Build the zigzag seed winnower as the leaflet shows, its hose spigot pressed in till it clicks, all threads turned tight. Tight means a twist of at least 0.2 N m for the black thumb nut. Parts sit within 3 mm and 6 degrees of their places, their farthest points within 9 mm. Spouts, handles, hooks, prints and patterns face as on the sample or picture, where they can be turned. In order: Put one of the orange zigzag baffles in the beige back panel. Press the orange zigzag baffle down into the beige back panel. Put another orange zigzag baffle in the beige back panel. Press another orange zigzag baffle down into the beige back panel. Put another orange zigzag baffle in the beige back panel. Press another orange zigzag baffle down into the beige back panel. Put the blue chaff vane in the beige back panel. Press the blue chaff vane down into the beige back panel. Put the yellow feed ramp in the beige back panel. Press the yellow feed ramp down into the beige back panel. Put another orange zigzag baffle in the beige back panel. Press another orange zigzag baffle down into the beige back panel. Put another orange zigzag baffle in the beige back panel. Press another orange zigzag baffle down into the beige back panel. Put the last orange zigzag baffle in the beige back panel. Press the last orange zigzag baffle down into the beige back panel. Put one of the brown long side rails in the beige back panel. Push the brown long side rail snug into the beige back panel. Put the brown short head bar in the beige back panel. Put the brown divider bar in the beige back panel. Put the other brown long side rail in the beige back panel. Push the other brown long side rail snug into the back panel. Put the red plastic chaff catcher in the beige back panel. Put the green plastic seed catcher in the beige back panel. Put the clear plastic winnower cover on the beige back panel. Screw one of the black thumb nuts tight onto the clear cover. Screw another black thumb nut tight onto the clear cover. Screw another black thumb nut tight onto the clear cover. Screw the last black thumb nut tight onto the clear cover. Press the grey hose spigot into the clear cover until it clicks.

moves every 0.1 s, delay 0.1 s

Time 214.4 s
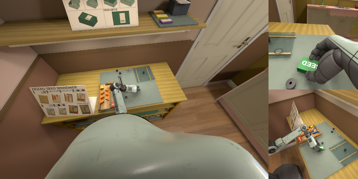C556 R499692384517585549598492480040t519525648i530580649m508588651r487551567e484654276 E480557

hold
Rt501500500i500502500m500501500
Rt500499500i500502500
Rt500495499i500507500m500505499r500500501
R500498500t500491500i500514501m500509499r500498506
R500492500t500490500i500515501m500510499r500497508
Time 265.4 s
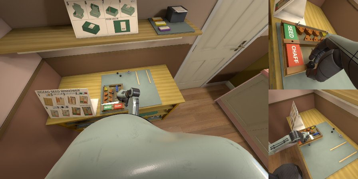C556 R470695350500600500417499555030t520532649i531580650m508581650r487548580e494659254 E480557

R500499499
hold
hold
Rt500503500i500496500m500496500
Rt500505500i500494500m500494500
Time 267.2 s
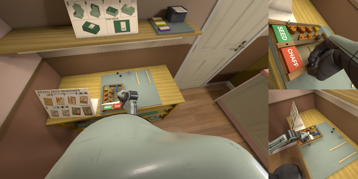C556 R470695350499600500440500580015t518538648i532572650m508572650r487549572e494660246 E480557

R500500500500529499500t506527490i497486495m499487494r500501497
R500499500501529499500t508530489i497485495m499485494r500501497
R501499500501529500500t509532488m499484493
R501500501500529500500m499483492r500502499
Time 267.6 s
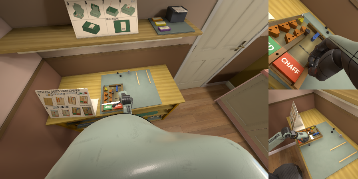C556 R470695349500600500480500598014t515538648i532570650m508574650r487550568e495660239 E480557

R501500501500529500500t511531488
R501499501500530500500
R502499501500530500500
R502499501500526500500
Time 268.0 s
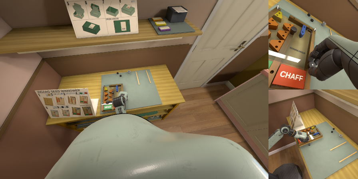C556 R470695349499600501523499597013t514539648i532569649m508573650r487552568e495660240 E480557

R502499500500520499500t514531488i496488495
R503499500499513499500
R503499500499506500500
hold
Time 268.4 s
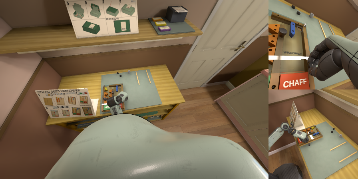C556 R470695349500600501542499591013t514539648i531569649m508573650r487552568e495660243 E480557

Rt517531488i497488495m499483492
hold
R503499500499505500500
R503499500499513500500
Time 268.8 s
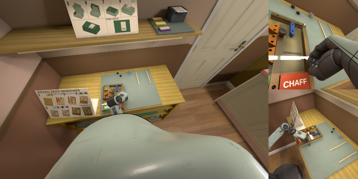C556 R470695350500600501544499590013t516539648i531569649m507573650r487552568e494660244 E480557

R503500500499517500500
R503500500499516500500
R503499499499512499500
R503499499499507499500
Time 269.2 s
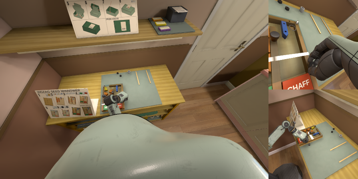C556 R470695350500600501561499579013t516539648i531569649m507573650r487552568e492660248 E480557

Rt516531487i496487494
hold
hold
Rt508516495i499493497m500491496
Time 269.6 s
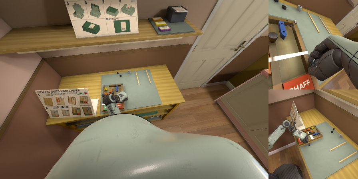C556 R470695350500600501562499578013t517539648i530569649m507573650r487552568e492660249 E480557

R503500499500502500500t499500500i501499500m500499500
Rt499500500i501500500m500501500
R502500498499502500500t500500499i500501500
Rt501500500i499501500m500501500
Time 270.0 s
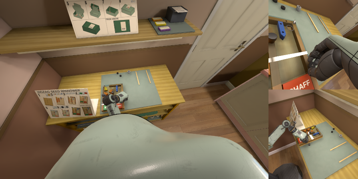C556 R469695350500600501564499577017t516537648i532570649m506574650r487552568e492660249 E480557

R502500499499501500500i499501500m500501500
Rt501496500i499505500m500505500r500500501
Rt502492500i500512500m501508500r500498505
Rt503492500i499512500m501506500r500497508
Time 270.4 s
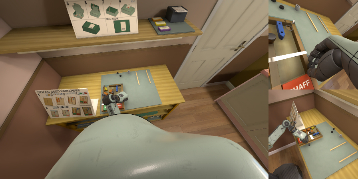C556 R470694349500600501564499576026t517533648i531576649m507579650r487551569e491660249 E480557

Rt502497500i499508500r500497508
R499499500i499502500r500499506
R499494500t501498500i500502500m501504499r500500504
R500488500500499500500t500496501i500503501m501505500
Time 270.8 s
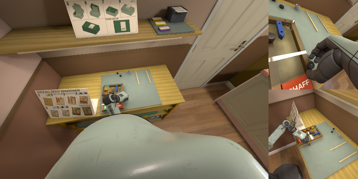C556 R470693349500600500564500577035t519529648i530584650m508583650r487548578e491660249 E480557

R502484502500497500500
R503485505500492500500t500498500i500501500r500500501
R506491509500485500500
R509497512500478500500
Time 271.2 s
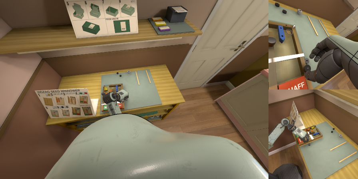C556 R471688352500600500554500584042t519525649i530586650m508587650r487549580e491660250 E480557

R511500515500473500500
R512501517500472500500
R511503516500474500500
R509508513501478500500
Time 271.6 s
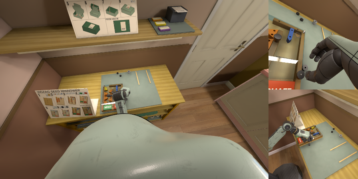C556 R476688358500600499516501599042t519525648i531586650m508587650r487549580e492660249 E480557

R506518509501485500500
R503524505501492500500
R501521501
R501514499
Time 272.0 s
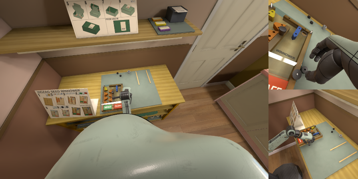C556 R478697361500600500501500600042t519525648i531586650m508587650r487549580e493660248 E480557

R500507499500500500500
hold
hold
R500507501500497500500t500501500m500499500
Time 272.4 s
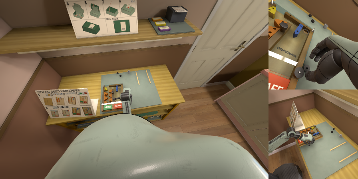C556 R478698361500600500501500600042t519525648i531586650m508587650r487549580e493660247 E480557

R500514501500494500500t500504500i500496500m500495500
R500516500500495500500t500505500
R499514500i500495500m500494500
R500510500t500504500i500495500m500494500
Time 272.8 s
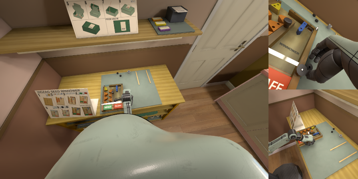C556 R478705361500600500494500600033t519530648i531582650m508582650r487549580e493660247 E480557

R500506500t500503500i500495500m500494500
Rt500503500i500495500m500494500
Rt500504500i500495500m500494500
Rt500504500i500495500m500494500
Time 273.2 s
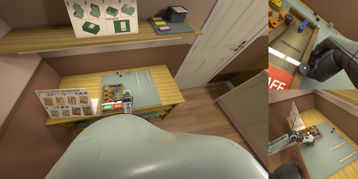C556 R478706361500600500495500600023t519533649i531576650m508574650r487549580e493660246 E480557

Rt500504500i500495500m500494500
Rt500499500i500495500m500499499
Ri500497500
Rt500506498i500499499m500496498r500500499
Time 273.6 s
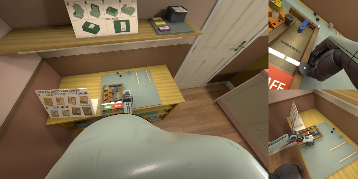C556 R478706361500600500495500600020t519533649i531571650m508571650r487549580e493660246 E480557

Rt501512498i499498499m499494499r500500496
Rt501510498
Rt501510498i499497499m499495498r500500496
Ri500496499r500500497
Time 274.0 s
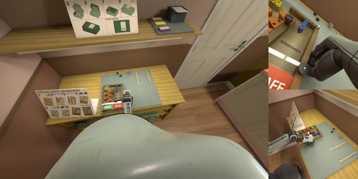C556 R478706361500600500495500600017t520536649i530572650m508570650r487549576e493660246 E480557

Rt500509498r500500497
Rr500500497
R500499500r500501497
R500494500
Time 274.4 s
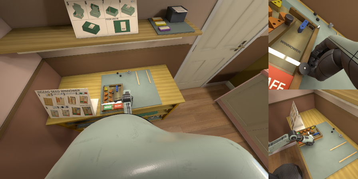C556 R478706361500600500495500600016t520536649i531572650m508570650r487549572e493660246 E480557

R500487500m500495498r500501497
R499476499
R497467499
R489463497500498500500m500494498r500501498
